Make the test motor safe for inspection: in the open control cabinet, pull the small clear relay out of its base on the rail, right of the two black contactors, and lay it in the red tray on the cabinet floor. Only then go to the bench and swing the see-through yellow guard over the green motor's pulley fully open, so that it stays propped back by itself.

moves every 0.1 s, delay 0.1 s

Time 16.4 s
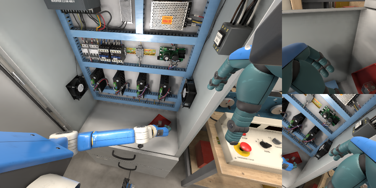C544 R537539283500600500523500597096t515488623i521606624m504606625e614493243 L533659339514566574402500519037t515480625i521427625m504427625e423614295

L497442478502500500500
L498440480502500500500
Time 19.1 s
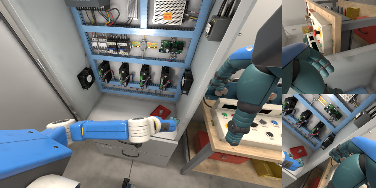C544 R537538283500600500523500597096t515488623i521606624m504606625e615493248 L531618328515561578402500519037t515480625i521427625m504427625e422607308

B485499500
B492493500
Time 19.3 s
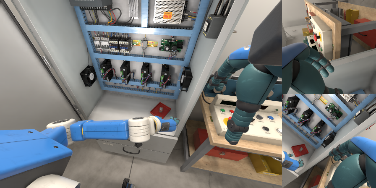C544 R537538283500600500523500597096t515488623i521606624m504606625e614494247 L531619328515561578402499519037t515480625i521427625m504427625e422606307

B489481501
B479467501
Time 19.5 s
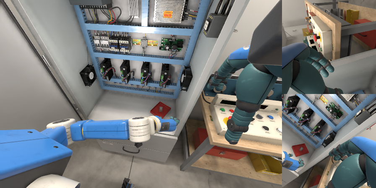C544 R538539283500600499523501597096t515488623i521606624m504606625e615493243 L532619327515562577402500519037t515480625i521427625m504427625e422606304

B472457501
B467452500
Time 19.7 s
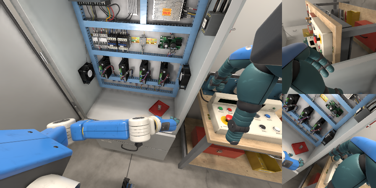C545 R538539282501600498523501597096t515488623i521606624m504606625e616493241 L533620326515563577402501519037t515480625i521427625m504427625e424606302

B467452500
B470456500
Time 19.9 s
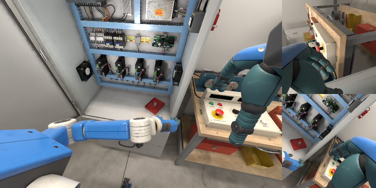C544 R539538282500600500523500597096t515488623i521606624m504606625e615494245 L533619327515562577402500519037t515480625i521427625m504427625e422607306

B477466501
B486481501
